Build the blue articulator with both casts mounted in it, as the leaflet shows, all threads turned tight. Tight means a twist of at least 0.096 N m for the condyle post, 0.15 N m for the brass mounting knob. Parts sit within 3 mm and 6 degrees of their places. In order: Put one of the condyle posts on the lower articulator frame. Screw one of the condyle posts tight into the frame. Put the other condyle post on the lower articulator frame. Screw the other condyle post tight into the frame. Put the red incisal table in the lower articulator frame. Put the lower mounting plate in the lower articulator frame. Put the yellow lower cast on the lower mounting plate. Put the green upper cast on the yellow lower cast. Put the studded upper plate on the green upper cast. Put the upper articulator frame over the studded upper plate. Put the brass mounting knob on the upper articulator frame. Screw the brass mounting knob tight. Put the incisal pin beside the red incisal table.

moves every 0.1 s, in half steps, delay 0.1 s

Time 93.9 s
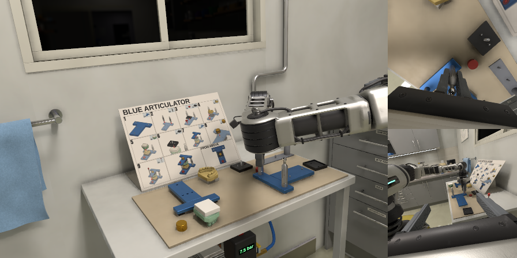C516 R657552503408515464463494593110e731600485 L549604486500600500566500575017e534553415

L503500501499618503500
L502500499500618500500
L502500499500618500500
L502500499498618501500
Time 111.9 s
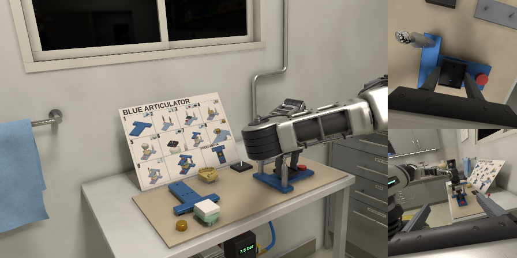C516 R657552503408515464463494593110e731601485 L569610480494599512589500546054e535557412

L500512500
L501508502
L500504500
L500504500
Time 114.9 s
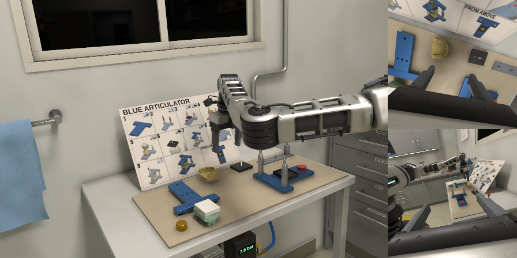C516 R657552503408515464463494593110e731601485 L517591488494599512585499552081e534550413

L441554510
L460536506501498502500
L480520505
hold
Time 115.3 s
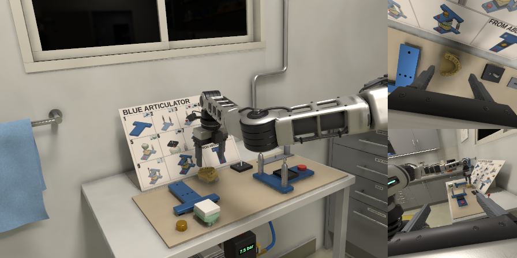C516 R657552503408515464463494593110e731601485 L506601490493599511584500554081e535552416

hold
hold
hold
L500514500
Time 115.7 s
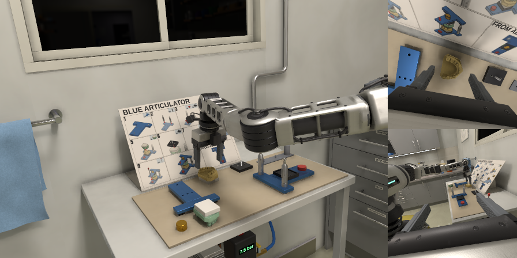C516 R657552503408515464463494593110e731601485 L506602490493599511584500554081e535552416

L501532502
L500544504
L500546504
L499538503501500502500
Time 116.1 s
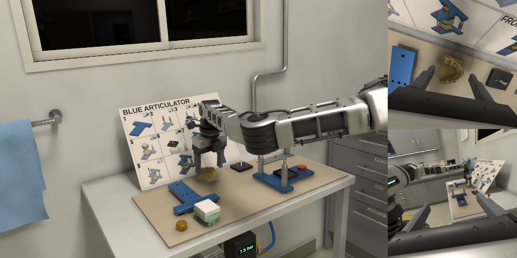C516 R657552503408515464463494593110e731601485 L506610491493599511584500554081e535555417

L501526502
L500512500
L500504500
hold
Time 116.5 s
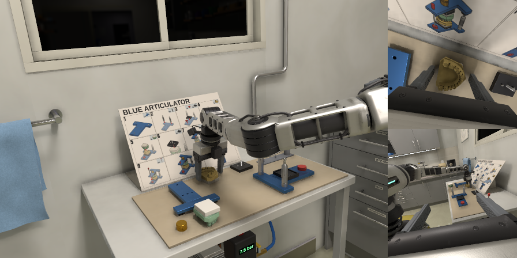C516 R657552503408515464463494593110e731601485 L506613491492599512584500554081e535556417

hold
L500500500500500500460
L500500500500500500460
L500500500500500500460
L500500500500500500490
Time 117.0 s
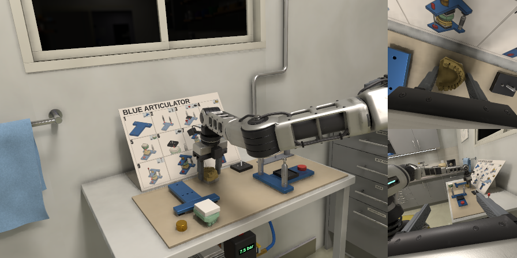C516 R657552503408515464463494593110e731601485 L506614491492599512584500554062e535556417

L500490500500500500490
L500474500500500500490
L500460500
L500456500
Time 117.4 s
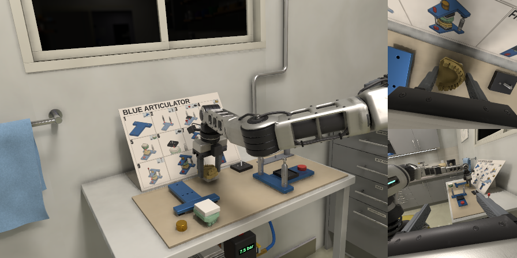C516 R657552503408515464463494593110e731601485 L506610491492599512584500554062e535556417

L500466500
L500484500
hold
hold
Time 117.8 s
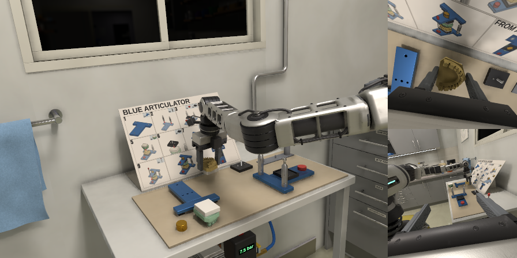C516 R657552503408515464463494593110e731601485 L506605491492599512584500554062e535554417

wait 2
L503478501
L506454499
L512424498
L523410496499502498500
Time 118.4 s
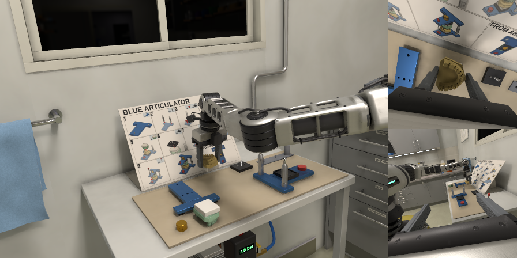C516 R657552503408515464463494593110e731601485 L507598491492599512584500554062e534551417

L546414493e495470491
L571432488500504496500
L590460484500504496500
L601484485497504495500
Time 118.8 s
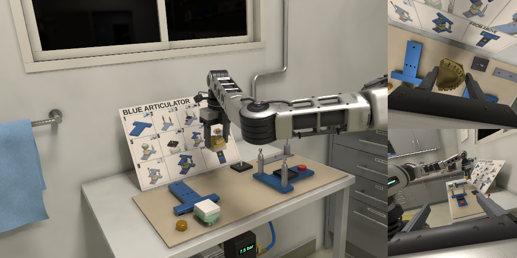C516 R657552503408515464463494593110e731601485 L518582489494599512585499552062e533546413

L608498483497504495500
L609500482499504494500
L608500481499504494500
L609502482497504495500
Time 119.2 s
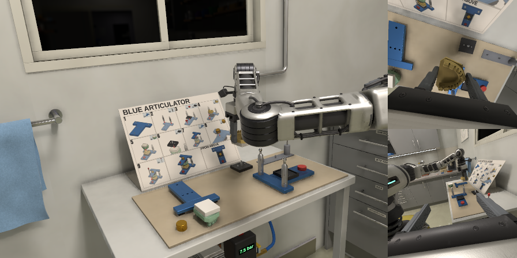C516 R657552503408515464463494593110e731601485 L538581486497599511587497550062e533547411

L609506485497504495500
L604514485499504494500
L584544487500504496500
L560574489
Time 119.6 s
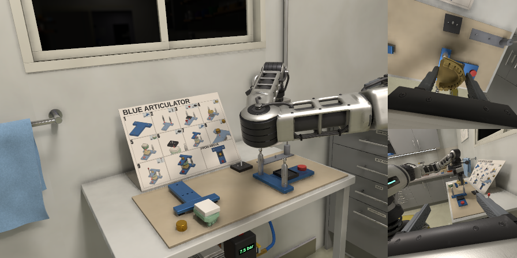C516 R657552503408515464463494593110e731601485 L563583482500599510588495547062e534549414

L536586494498502497500
L517580497
L506564499e501514490
L503544501e500508491
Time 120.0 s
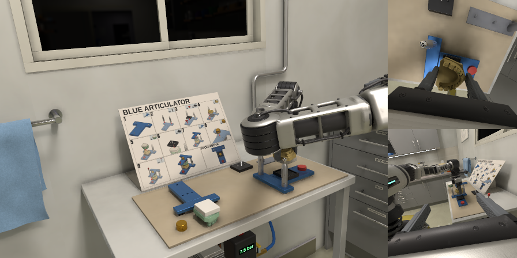C516 R657552503408515464463494593110e731601485 L570600481502600509589494546062e534555413

L502522499e500504496
Le499500498
hold
hold
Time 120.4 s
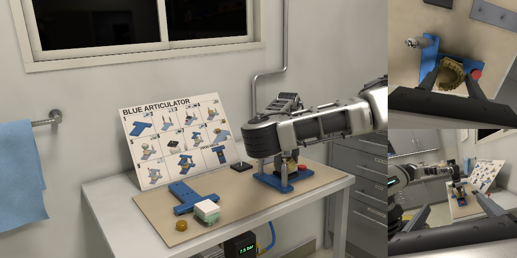C516 R657552503408515464463494593110e731601485 L570605481502600510589494546062e534555412

hold
L501502502
L501506502503500501500
L500508500
L500506500
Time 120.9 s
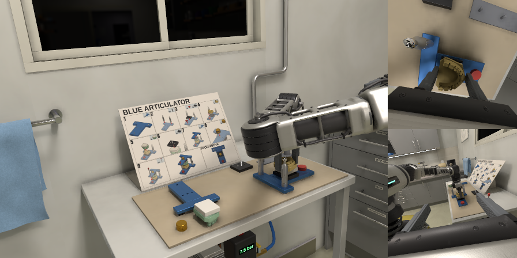C516 R657552503408515464463494593110e731601485 L570606481502599511589494546062e534555412

L498504501
L496502500
L496500500500500504500
L500502500503500510500
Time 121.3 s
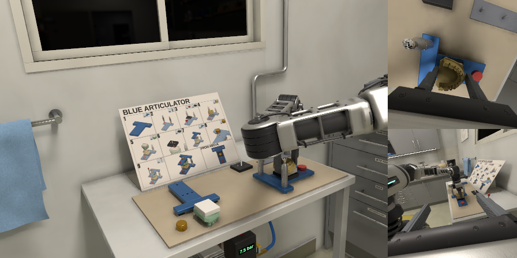C516 R657552503408515464463494593110e731601485 L569607481501599511589494546062e535555412

L503502501504500511500
L502504499503500510500
L502506499501500506500
L502508499
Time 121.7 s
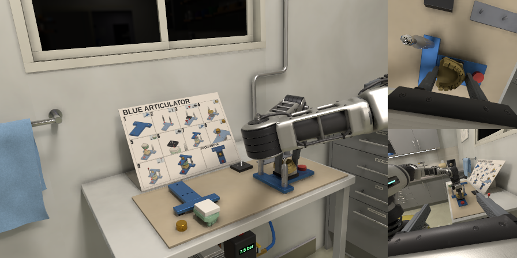C516 R657552503408515464463494593110e731601485 L570608481493599513589500546062e535556413

hold
hold
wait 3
L500502500500500500511
hold
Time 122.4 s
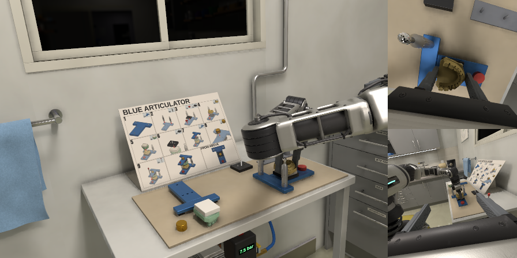C516 R657552503408515464463494593110e731601485 L570608481493599513589500546064e535556413

hold
hold
L500500500
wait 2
L502480499
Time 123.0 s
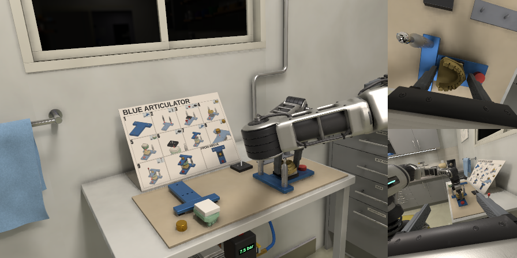C516 R657552503408515464463494593110e731601485 L570608481493599513589500546073e535556413

L500460496
L492446490
L480446481500498500493
L454458464
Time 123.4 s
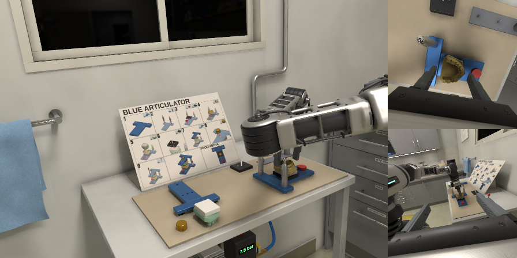C516 R657552503408515464463494593110e731601485 L569600480493599513589500546073e534554412

L431472447
L419480437
L417484437503498501500
L416486439
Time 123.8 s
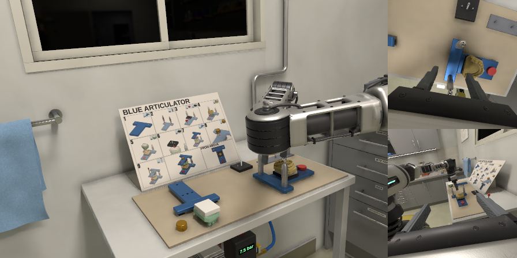C516 R657552503408515464463494593110e731601485 L552593467493599514588500547066e534544390

L417490437
L417492437500498500500
L415496438
L415500438501498502500e531472444
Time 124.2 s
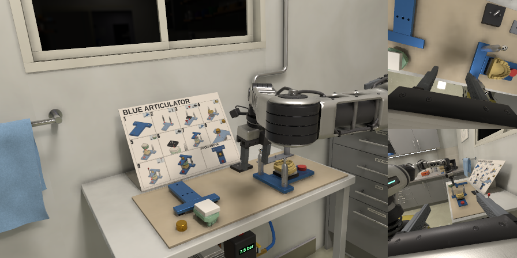C516 R657552503408515464463494593110e731601485 L534591453493599514588500548066e541534373

L417504437e528482452
L417508437e526482460
L417512437501498502500e521484472
L418514438
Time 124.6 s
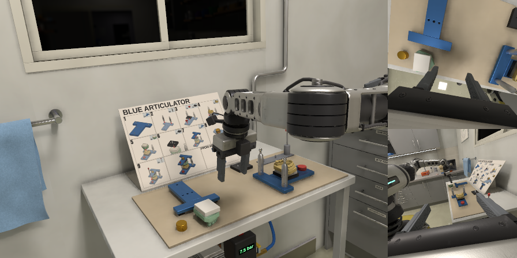C516 R657552503408515464463494593110e731600485 L518593441492599515587500549066e545531366

L422512443
L439512452
L457508469
L480504484500498500500
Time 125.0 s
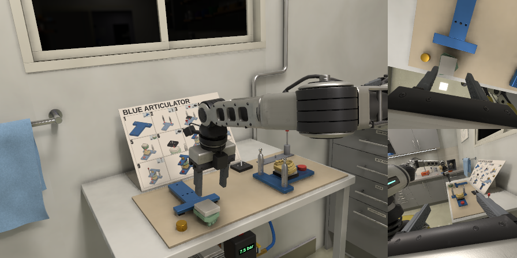C516 R657552503408515464463494593110e731601485 L502596429492598515587500549066e548529363

hold
L500500500
hold
hold
L497516504
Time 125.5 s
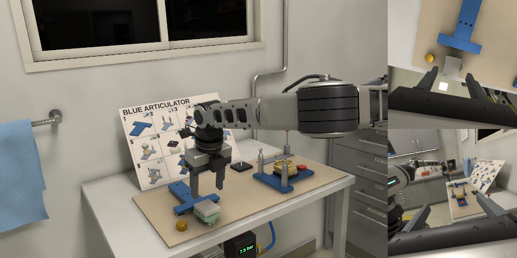C516 R657552503408515464463494593110e731601485 L501596429491598515587500550066e548529363

L496534505
L494546506
L496548505
L497540504
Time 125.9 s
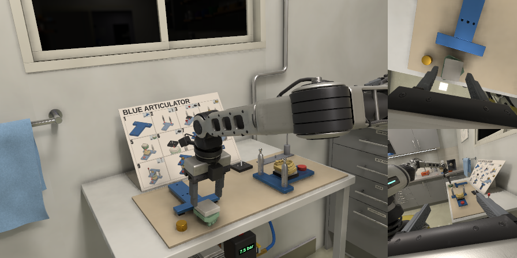C516 R657552503408515464463494593110e731601485 L500603430492598515587500550066e546530364

L499528503
L501514502
L500504500
hold
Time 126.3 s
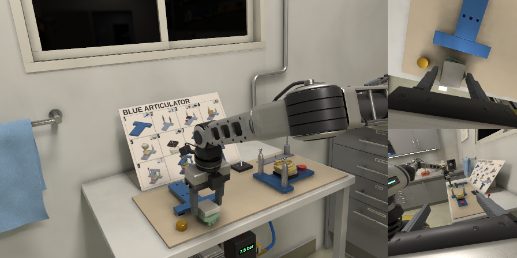C516 R657552503408515464463494593110e731601485 L500608430491598515587500550066e545531366

hold
L500500500501500502460
L500500500501500502460
L500500500500500500460
L500500500500500500490
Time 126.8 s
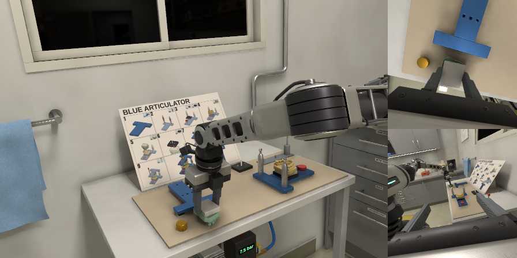C516 R657552503408515464463494593110e731601485 L500608430491598515587500550047e545531366

L500490500500500500490
L500472500500500500490
L500460500
L500458500
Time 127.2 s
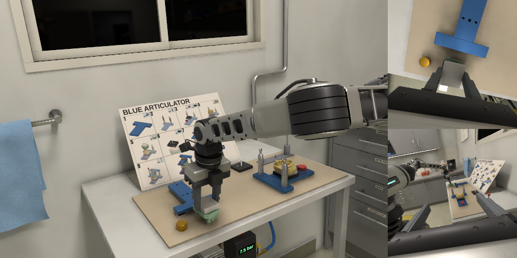C516 R657552503408515464463494593110e731601485 L500603430491598515586500550047e546530365

L501468502
L500484500
hold
hold
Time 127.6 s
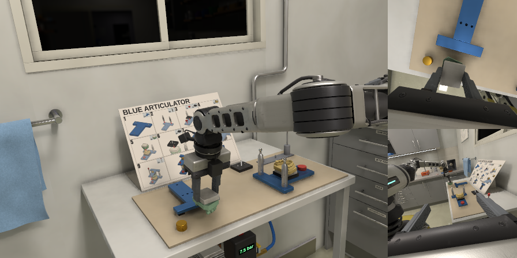C516 R657552503408515464463494593110e731601485 L500599430491598516587500550047e546529364

hold
hold
L511480508e501506497
L520456516
L532432525
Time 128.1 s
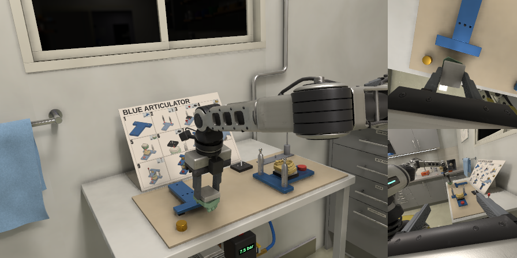C516 R657552503408515464463494593110e731601485 L502595432491598516587500550047e547530364

L545418532498502501500
L557418541
L566428548
L575450557
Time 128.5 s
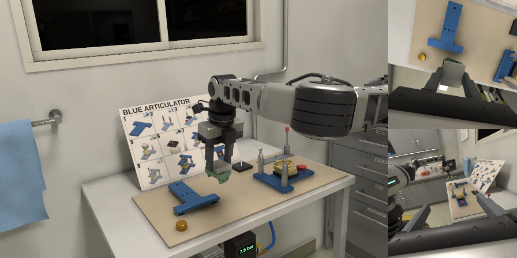C516 R657552503408515464463494593110e731601485 L512580439490598515587501550047e547530364

L583472563502502499500
L587488566
L590496567499502498500
L590500567499502498500
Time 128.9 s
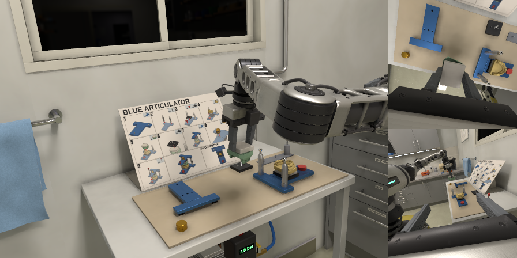C516 R657552503408515464463494593110e731601485 L530575452490598515587501549047e542533371

L590502567500502500500
L590502567
L589506565500502500500e477538602
L586520564
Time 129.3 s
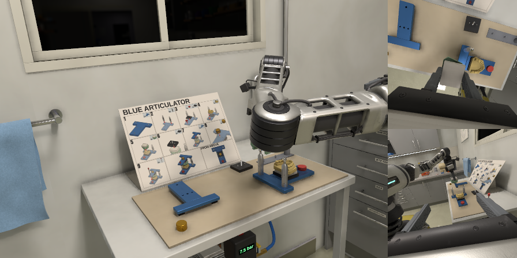C516 R657552503408515464463494593110e731600485 L552575468491598515588501548047e534544395

L582536560
L570552552
L556556542502502499500
L534552524
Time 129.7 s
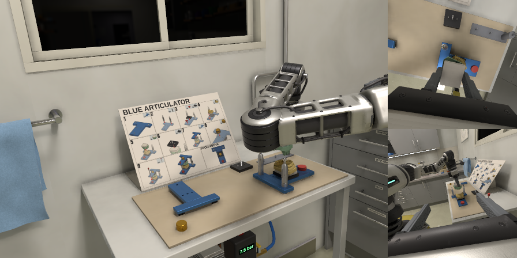C516 R657552503408515464463494593110e731600485 L567585479491598515588501547047e534552413

L515540510
L504522503
hold
L500500500
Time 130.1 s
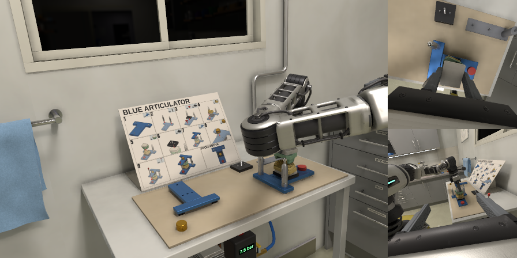C516 R657552503408515464463494593110e731600485 L569591481491598515588501547047e535554414

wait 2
L500502500
L500506500
L501510497502500499500
L501510497
L500506500
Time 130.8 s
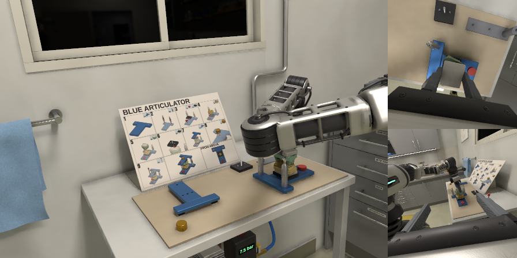C516 R657552503408515464463494593110e731600485 L569592481491598516588500547047e535554413

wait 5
L500500500
hold
hold
hold
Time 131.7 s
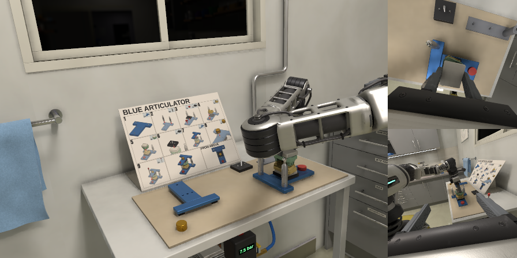C516 R657552503408515464463494593110e731600485 L569593480491598516588500547047e535554413

L500500500500500500510
hold
hold
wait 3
L500484500
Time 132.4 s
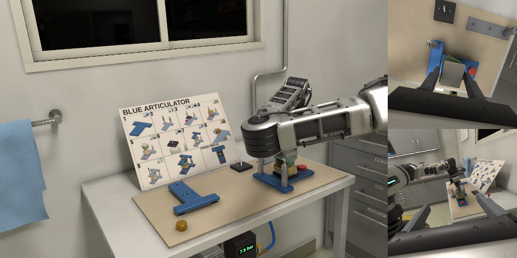C516 R657552503408515464463494593110e731600485 L569593480491598516588500547057e535554413

L498468501
L487460510503500501500
L472464525505500502522
L449478544507498505500
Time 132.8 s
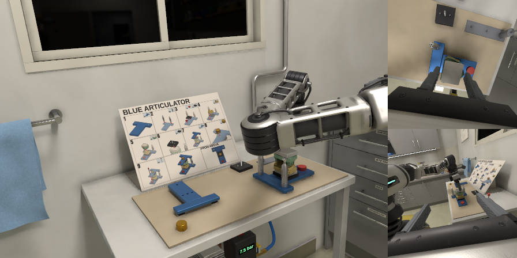C516 R657552503408515464463494593110e731600485 L567586482491598518589500547057e534552414

L434492562510496506500
L426500569513496507500
L425506567513498507500
L435532559510498506500
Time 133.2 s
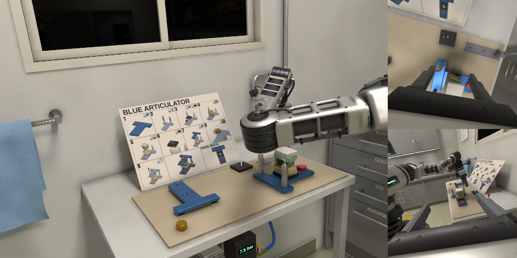C516 R657552503408515464463494593110e731600485 L555585493487596523587500548079e535553417

L446558551510498506500
L452572545508498507500
L457572538507498505500
L468558529506498503500
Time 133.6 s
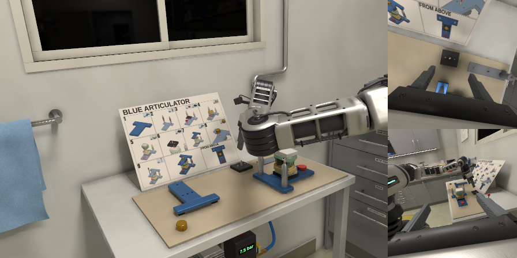C516 R657552503408515464463494593110e731600485 L541596505483594530587500550079e536558420

L478540519
L490522510504500503500
hold
hold
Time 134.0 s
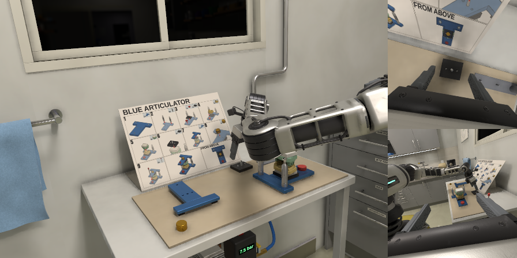C516 R657552503408515464463494593110e731600485 L537604509481593532586500550079e537560420

hold
hold
L499516503
L497532506
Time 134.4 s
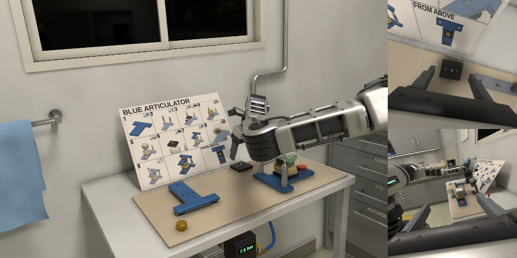C516 R657552503408515464463494593110e731600485 L537605509481593533586500551079e537560420

L495544507
L495546507500498500500
L497538506
L498524505500500500500
